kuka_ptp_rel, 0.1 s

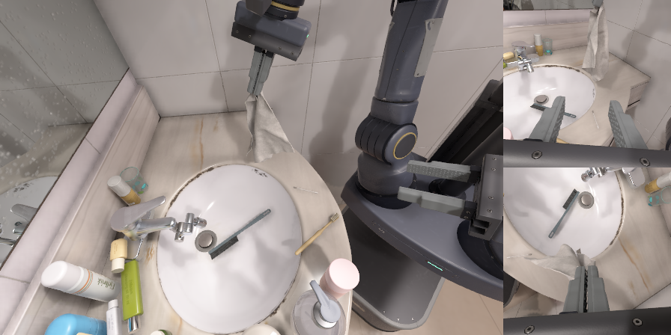R joints 21 -17 11 83 -22 90 -41, 319 -400 1104, 29 -17 -94, 38 -88 28, 2. L joints -29 -2 12 127 76 29 78, 279 -107 1031, 16 -94 -31, -98 -17 0, 50. Torso joints 347. Camera 580 -127 1339, -39 -48 -78, -70 71 -9

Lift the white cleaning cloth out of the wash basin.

R: GRIP(0.0)
